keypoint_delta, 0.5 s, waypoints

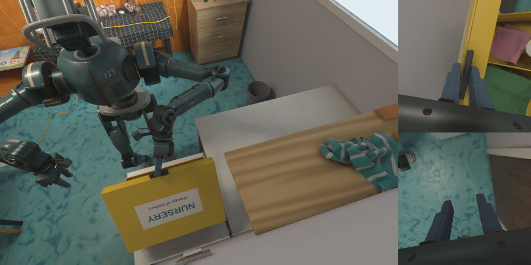R -549 709 198, 4 99 -14, 26 -14 -95, 35. L -167 631 207, -19 70 -69, -21 66 72, 13. Base. Camera 1730, -2 86 50, 100 3 0

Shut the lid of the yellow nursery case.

R501500500 L499509511498495493498493495 B500500500
